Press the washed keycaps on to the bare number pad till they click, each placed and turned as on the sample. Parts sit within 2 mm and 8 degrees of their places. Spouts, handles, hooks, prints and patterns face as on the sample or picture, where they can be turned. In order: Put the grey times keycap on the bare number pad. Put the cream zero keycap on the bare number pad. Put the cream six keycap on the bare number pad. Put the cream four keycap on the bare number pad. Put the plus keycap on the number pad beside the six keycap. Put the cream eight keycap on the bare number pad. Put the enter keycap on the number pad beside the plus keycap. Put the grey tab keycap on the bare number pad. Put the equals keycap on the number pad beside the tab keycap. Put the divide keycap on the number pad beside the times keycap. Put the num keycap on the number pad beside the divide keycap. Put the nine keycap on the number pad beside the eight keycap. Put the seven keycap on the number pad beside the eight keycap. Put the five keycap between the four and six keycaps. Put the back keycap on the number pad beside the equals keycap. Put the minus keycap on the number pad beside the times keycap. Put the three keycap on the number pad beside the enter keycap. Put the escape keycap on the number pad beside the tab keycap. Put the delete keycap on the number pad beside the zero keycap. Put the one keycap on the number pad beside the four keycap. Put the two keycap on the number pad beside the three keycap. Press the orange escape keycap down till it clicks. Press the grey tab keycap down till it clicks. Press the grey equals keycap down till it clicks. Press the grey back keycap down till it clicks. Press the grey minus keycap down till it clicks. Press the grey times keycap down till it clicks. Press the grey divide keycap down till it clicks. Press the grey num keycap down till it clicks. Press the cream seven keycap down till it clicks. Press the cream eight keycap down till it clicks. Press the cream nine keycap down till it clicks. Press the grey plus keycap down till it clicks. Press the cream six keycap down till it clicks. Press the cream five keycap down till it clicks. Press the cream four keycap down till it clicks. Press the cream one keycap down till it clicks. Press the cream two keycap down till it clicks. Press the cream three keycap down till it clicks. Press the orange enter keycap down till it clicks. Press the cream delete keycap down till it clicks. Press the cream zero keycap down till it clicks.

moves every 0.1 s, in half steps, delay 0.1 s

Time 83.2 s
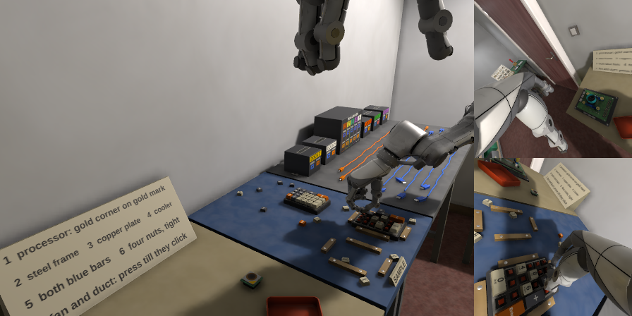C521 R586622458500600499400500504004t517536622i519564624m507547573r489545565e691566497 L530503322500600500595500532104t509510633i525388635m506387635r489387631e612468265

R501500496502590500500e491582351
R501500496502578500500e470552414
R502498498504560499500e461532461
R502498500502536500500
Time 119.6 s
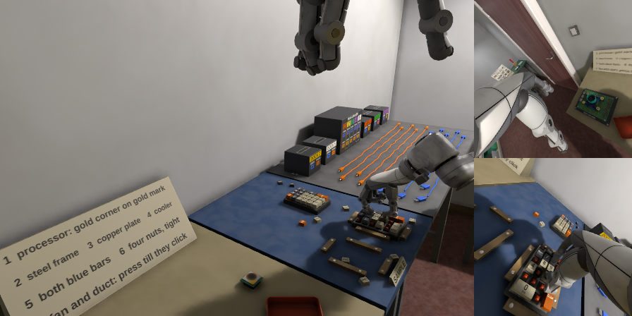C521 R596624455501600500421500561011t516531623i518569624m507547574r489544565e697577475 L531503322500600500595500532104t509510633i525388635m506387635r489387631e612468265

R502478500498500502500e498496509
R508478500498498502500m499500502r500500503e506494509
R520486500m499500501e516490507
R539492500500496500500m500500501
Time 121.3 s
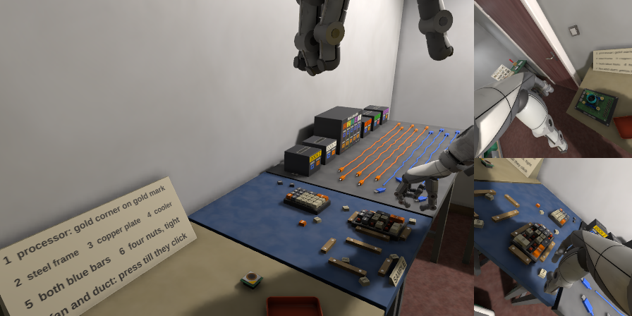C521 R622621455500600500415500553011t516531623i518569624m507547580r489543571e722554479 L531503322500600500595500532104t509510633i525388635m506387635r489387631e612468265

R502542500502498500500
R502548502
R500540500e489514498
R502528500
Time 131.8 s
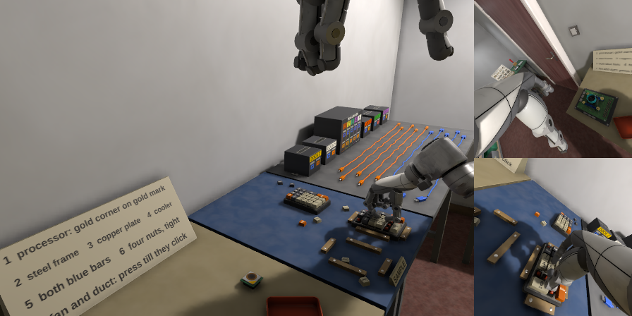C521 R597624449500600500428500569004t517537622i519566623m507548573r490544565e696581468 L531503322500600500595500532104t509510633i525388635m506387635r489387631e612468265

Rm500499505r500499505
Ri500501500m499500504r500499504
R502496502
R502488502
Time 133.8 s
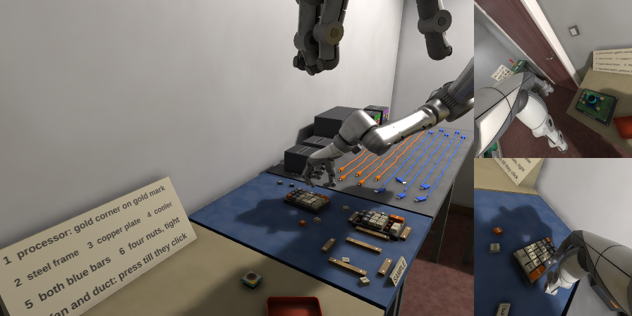C521 R561620495501600500404501529011t517532622i518570624m507547580r490543571e670558513 L530503322500600500595500532104t509510633i525388635m506387635r489387631e612468265

R438498584500478502500
R438498584500478502500
R439500582500480500500
R444500575500480500500
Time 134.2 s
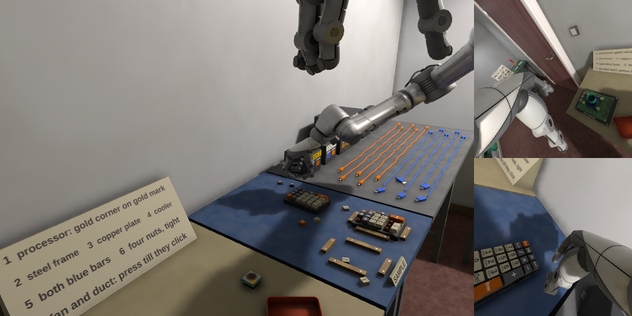C521 R548620512501600500401501513011t517532622i518570624m507547580r490543571e657545523 L530503322500600500595500532104t509510633i525388635m506387635r489387631e612468265

R454498565502480502500
R467498548502482502500
R480496533500486502500
R491496516
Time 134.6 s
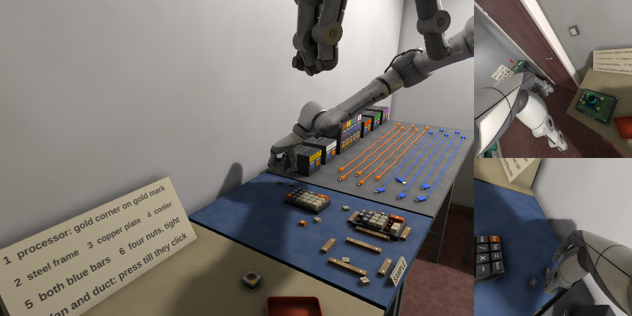C521 R537621526501600500400501499011t517532622i518570624m507547580r490543571e642532528 L530503322500600500595500532104t509510633i525388635m506387635r489387631e612468265

hold
hold
hold
hold
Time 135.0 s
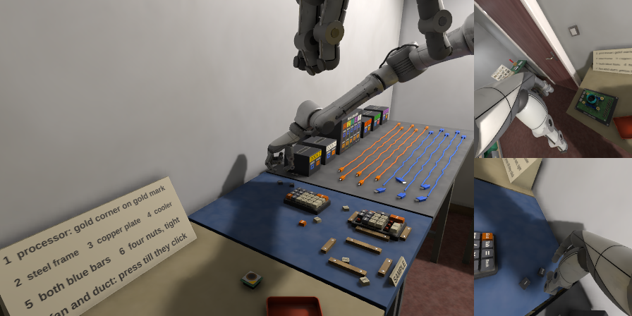C521 R536621528500600500400500496011t517532622i518570624m507547580r490543571e639529529 L531503322500600500595500532104t509510633i525388635m506387635r489387631e612468265

hold
R504498497
hold
R504496497
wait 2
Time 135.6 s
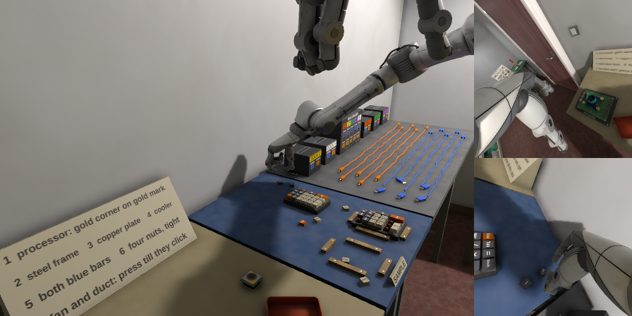C521 R536621528500600500400500496011t517532622i518570624m507547580r490543571e640530528 L530503322500600500595500532104t509510633i525388635m506387635r489387631e612468265

R498516492500498500500
R496534489
R496540491
R499536496
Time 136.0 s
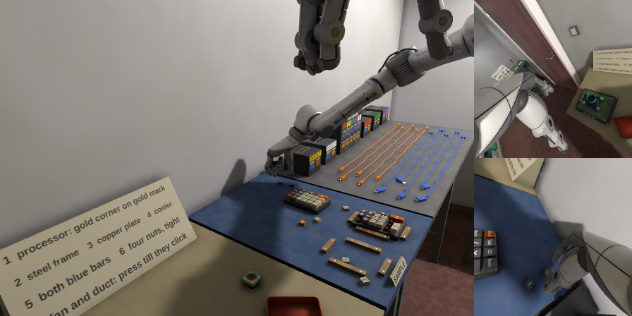C521 R535625526501600500400500495011t517532622i518570624m507547580r490543571e638532527 L530503322500600500595500532104t509510633i525388635m506387635r489387631e612468265

R502526498
R504516499
R504508499
hold
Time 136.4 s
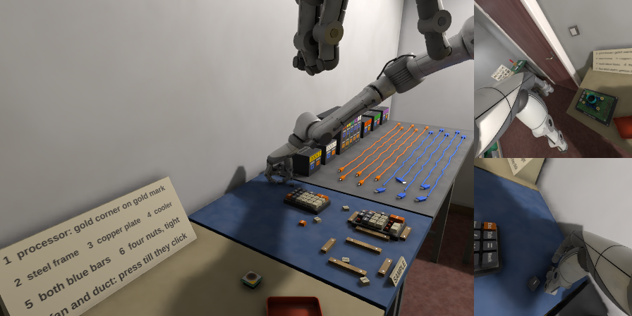C521 R535631526500600500400500495011t517532622i518570624m507547580r490543571e637537525 L530503322500600500595500532104t509510633i525388635m506387635r489387631e612468265

R498498500
R492498502
R484496501
R478496501
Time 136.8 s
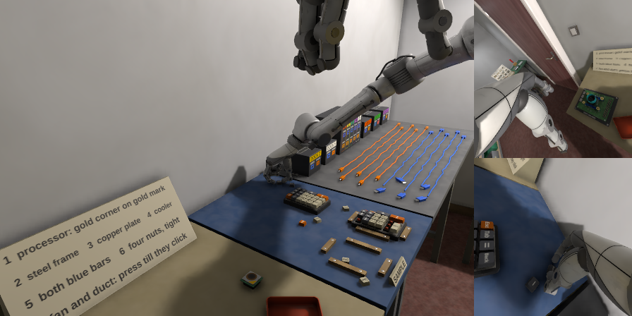C521 R534632527500600500400500495011t517532622i518570624m507547580r490543571e636538525 L530503322500600500595500532104t509510633i525388635m506387635r489387631e612468265

R480496502
R484494501
R494484501
R500472498
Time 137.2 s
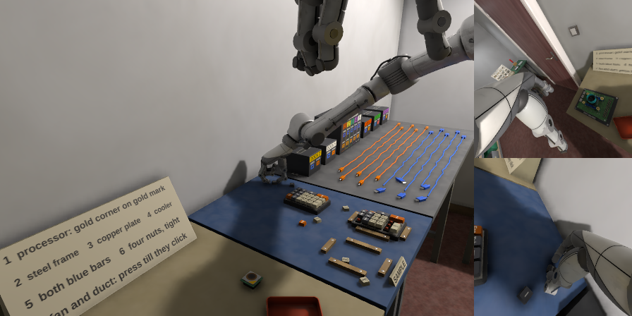C521 R529631527500600500400500495011t517532622i518570624m507547580r490543571e632538524 L530503322500600500595500532104t509510633i525388635m506387635r489387631e612468265

R506464499502502500500
R506460501502504500500
R505464503500506502500
R505470503500508502500
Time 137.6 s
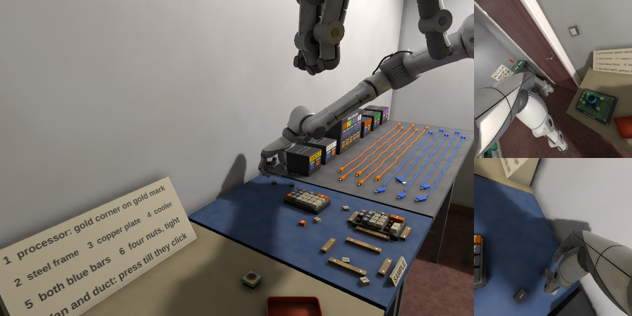C521 R530624528501600501400501497011t517532622i518570624m507547580r490543571e633534526 L531503322500600500595500532104t509510633i525388635m506387635r489387631e612468265

R505480503500508500500
R504486501500506500500
R504494501500504500500
hold
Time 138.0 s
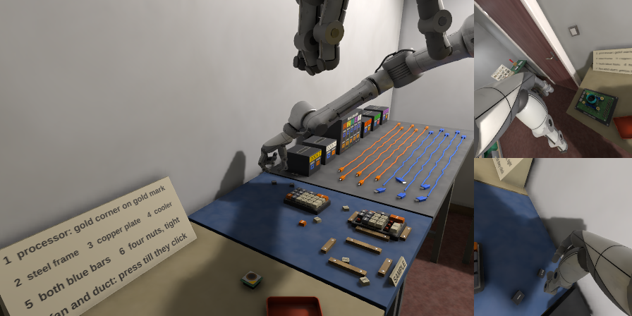C521 R530621528500600501400500502011t517532622i518570624m507547580r490543571e636533526 L530503322500600500595500532104t509510633i525388635m506387635r489387631e612468265

hold
R504518497500494500500
R503538495498488500500
R503544495
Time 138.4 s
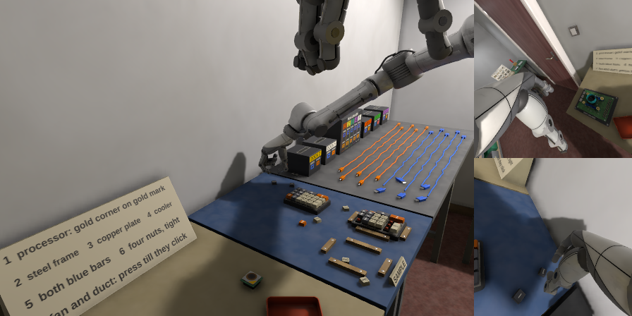C521 R530624528500600500400500500011t517532622i518570624m507547580r490543571e635534526 L531503322500600500595500532104t509510633i525388635m506387635r489387631e612468265

R501536496
R504526497
R504514497
hold
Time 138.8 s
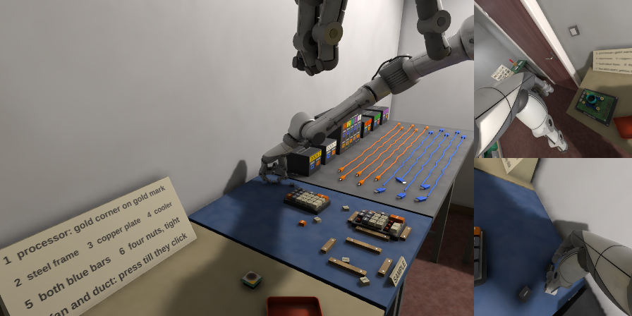C521 R530631528500600500400500497011t517532622i518570624m507547580r490543571e633538524 L530503322500600500595500532104t509510633i525388635m506387635r489387631e612468265

hold
hold
R502498500t500502500i500498500
Rt501505500i500495500
hold
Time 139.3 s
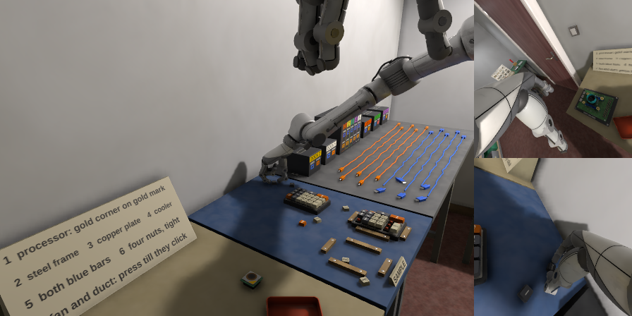C521 R530632528500600500400500497009t517533622i518569624m507547580r490543571e633539524 L530503322500600500595500532104t509510633i525388635m506387635r489387631e612468265

Rt501505500i501495500
Rt501505500i501495500
Rt500501499i500498499
Rt500503499i500497498m500500498r500501498
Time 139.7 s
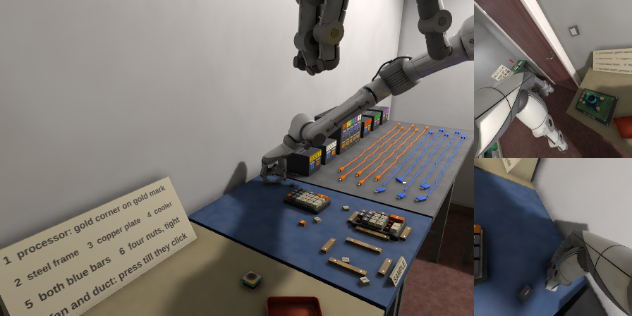C521 R530632528500600500400500497003t517537623i519565625m507547580r490543571e633539524 L530503322500600500595500532104t509510633i525388635m506387635r489387631e612468265

Rm500500497r500500497
R502496498t501504499i501496499m500500496r500500497
R502486498m500500497r500500497
R504476497500498500500m500500497r500500497
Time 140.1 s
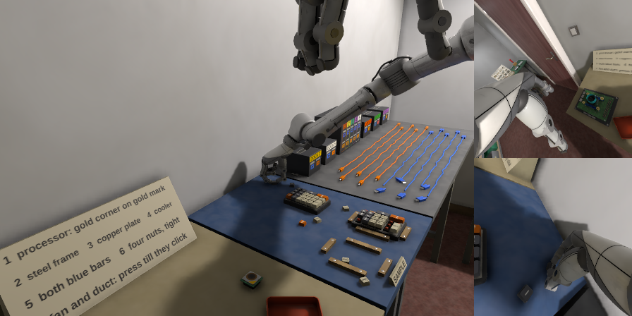C521 R530631528500600500400500497003t517537622i519565624m507547576r490543568e633539524 L530503322500600500595500532104t509510633i525388635m506387635r489387631e612468265

R511462492500494500500i500496498m500500497r500501497
R521454481500488500500
R536456466500482500500
R551466449500478500500
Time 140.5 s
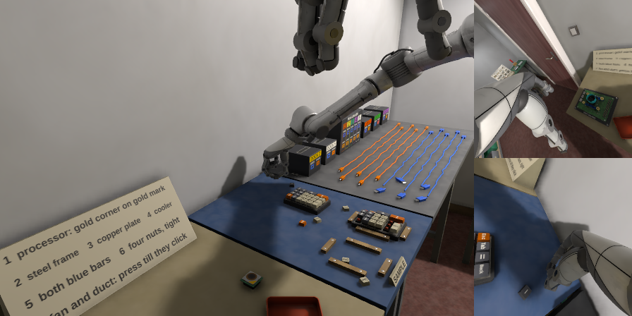C521 R532624525500600500400500491003t517537622i519564624m507547573r490544565e635532527 L530503322500600500595500532104t509510633i525388635m506387635r489387631e612468265

R564476436500476500500
R573484428498474500500
R576492423498474500500
R575496421498474500500
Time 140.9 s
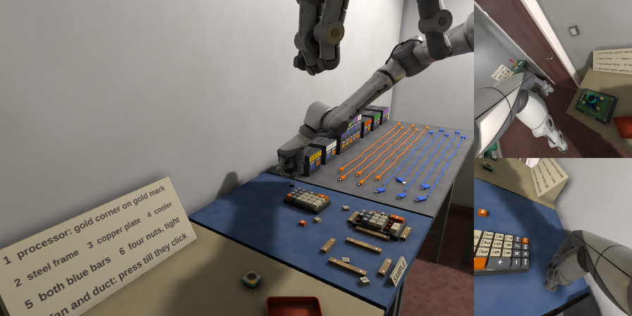C521 R545620512500600500403500474003t517537622i519564624m507547573r490544565e644525530 L531503322500600500595500532104t509510633i525388635m506387635r489387631e612468265

R576500423500476498500
R576500423500476498500
R578500423498474498500
R576498423498474500500
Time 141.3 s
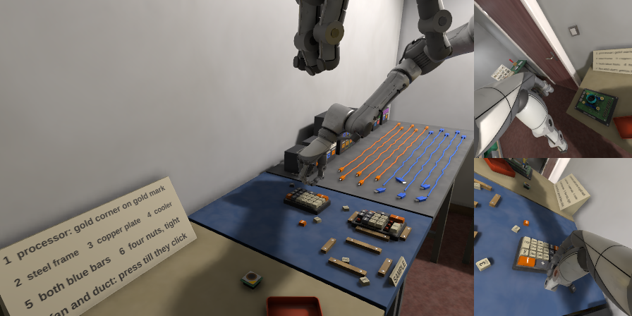C521 R561620497500600501409500458003t517537622i519564624m507547573r490544565e654524531 L530503322500600500595500532104t509510633i525388635m506387635r489387631e612468265

R576498423498474500500
R576500423498476498500
R576502423498476498500
R574506423500474498500
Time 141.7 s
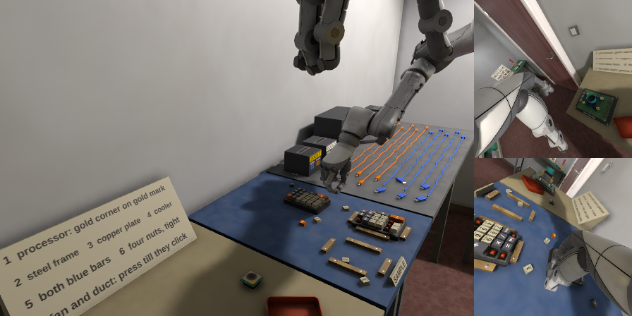C521 R576620481500600500418500442003t517537622i519564624m507547573r490544565e661523531 L531503322500600500595500532104t509510633i525388635m506387635r489387631e612468265

R569508430500474500500
R559508441498476500500
R544506456498480498500
R531506471500484498500
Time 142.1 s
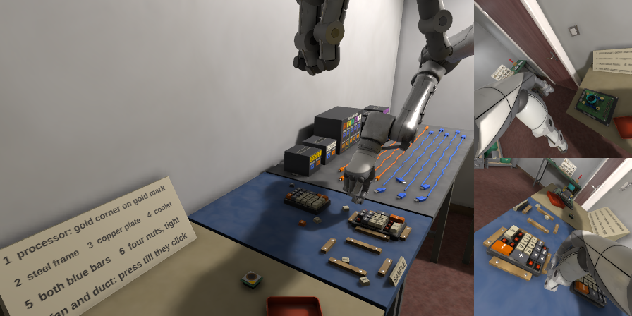C521 R589621468499600500430500429003t517537622i519564624m507547573r490544565e666525530 L531503322500600500595500532104t509510633i525388635m506387635r489387631e612468265

R515504485
R505500495498496500500
hold
R504498499
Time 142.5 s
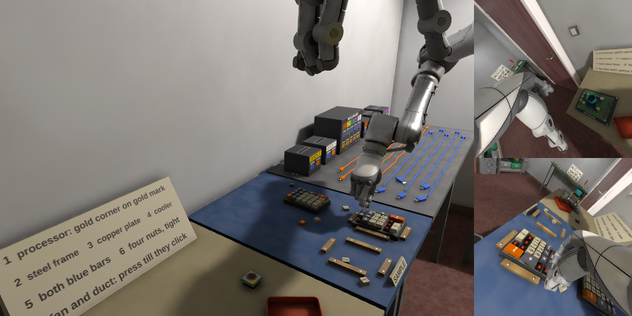C521 R591622465500600500434500425003t517537622i519564624m507547573r490544565e665525530 L530503322500600500595500532104t509510633i525388635m506387635r489387631e612468265

R504500499
R504504499502502500500
R502510498502504500500i500498499
R502510498t500501500i500499500
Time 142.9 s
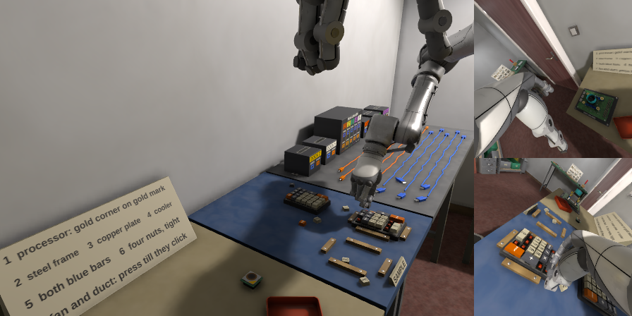C521 R592623465500600500433500426003t517537622i519564624m507547573r490544565e665525530 L530503322500600500595500532104t509510633i525388635m506387635r489387631e612468265

R502506500500502500500t500499500i500501500
hold
R502500500t500499500
Rt500499500i500501500
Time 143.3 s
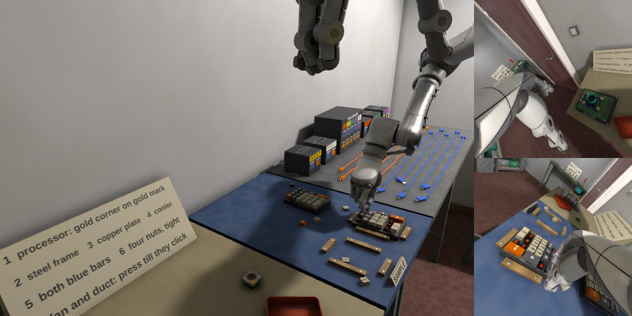C521 R591624465500600500432500426005t517536623i518566624m507547573r490544565e666527529 L530503322500600500595500532104t509510633i525388635m506387635r489387631e612468265

Rt499497500i499503500
Rt499496500i499505500
Ri499505500
hold
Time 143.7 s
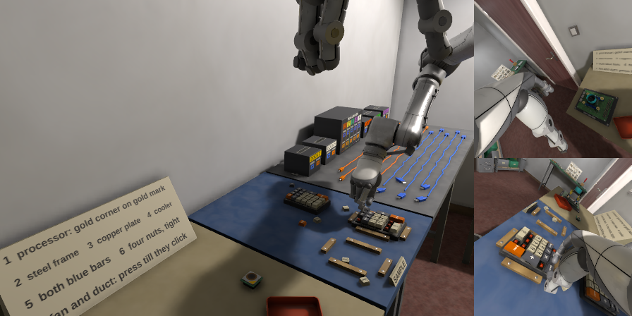C521 R591624465500600500432500426010t517532623i518569623m507547573r490544565e666527529 L530503322500600500595500532104t509510633i525388635m506387635r489387631e612468265

Ri500502500
hold
hold
hold
Ri500499500
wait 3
Ri500499500
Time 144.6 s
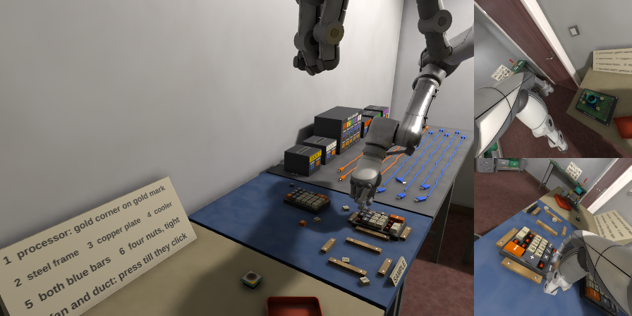C521 R591625465500600500432500426011t516531623i518571623m507547573r490544565e666527529 L530503322500600500595500532104t509510633i525388635m506387635r489387631e612468265

R502496500
R504486499
R502478500m500500502r500500502
R497478507500508500500m500500505r500499504
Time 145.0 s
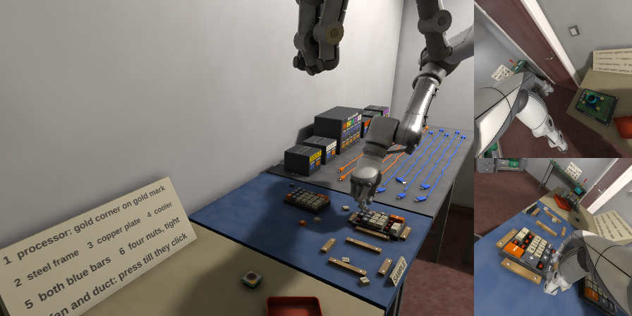C521 R591623465500600500432500426011t516531623i518570623m507547573r490544565e666526529 L530503322500600500595500532104t509510633i525388635m506387635r489387631e612468265

R487484515500518500500m500500506r500499505
R474490532500526500500m500500502
R461494549500532502500m500500502r500500502
R452496563500536502500m500500502
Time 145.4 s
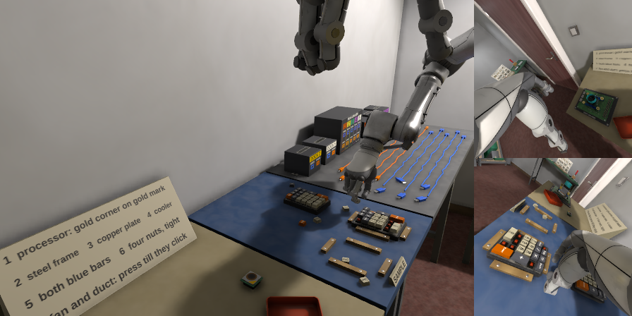C521 R587620470501600500423500436011t516531623i518570623m507547578r490543570e669527529 L531503322500600500595500532104t509510633i525388635m506387635r489387631e612468265

R444496573500538500500r500500501
R441496578500538500500
R438496576502536502500
R438498576502536502500
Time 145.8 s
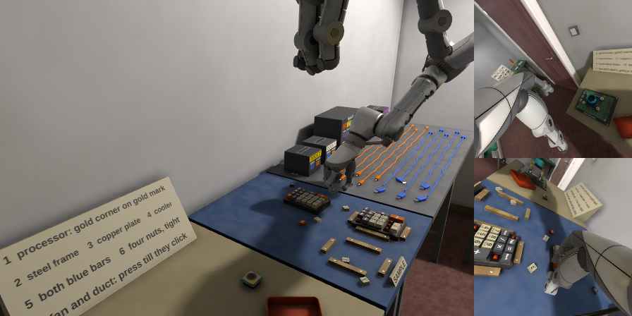C521 R575620485501600499409500459011t516531623i518570623m507547580r490543571e671530527 L530503322500600500595500532104t509510633i525388635m506387635r489387631e612468265

R440498576502538502500
R440498576502538502500
R440498576502536502500
R438498576502536502500
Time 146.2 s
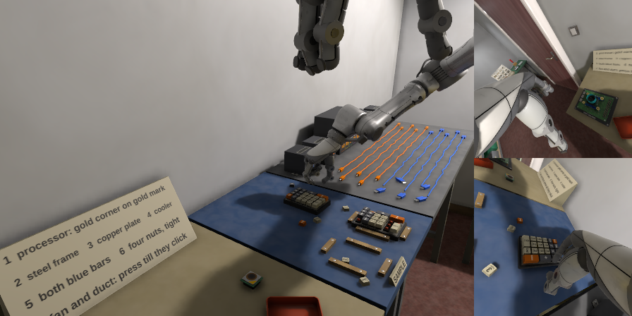C521 R563620501500600499401500484011t516531623i518570623m507547580r490543571e668537525 L530503322500600500595500532104t509510633i525388635m506387635r489387631e612468265

R440498576502538502500
R445500569502538502500
R455500558502536500500
R466498544502530500500
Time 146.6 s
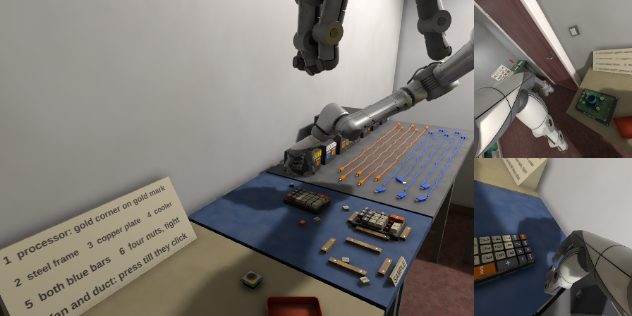C521 R550621516500600499401500510011t516531623i518570623m507547580r490543571e661544523 L530503322500600500595500532104t509510633i525388635m506387635r489387631e612468265

R477498527502522502500
R490500512502514502500
hold
R502498500
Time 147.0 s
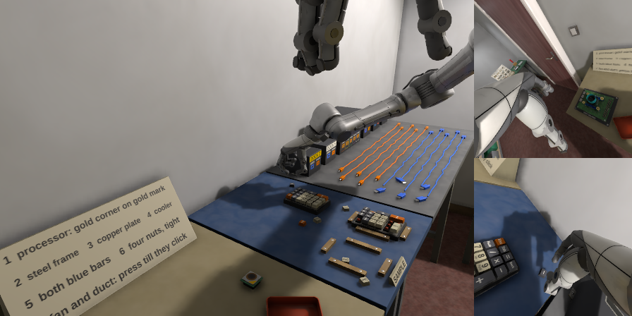C521 R546621521500600500403500524011t516531623i518570623m507547580r490543571e657550520 L530503322500600500595500532104t509510633i525388635m506387635r489387631e612468265

hold
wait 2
R502518500
R502538500
R502546500
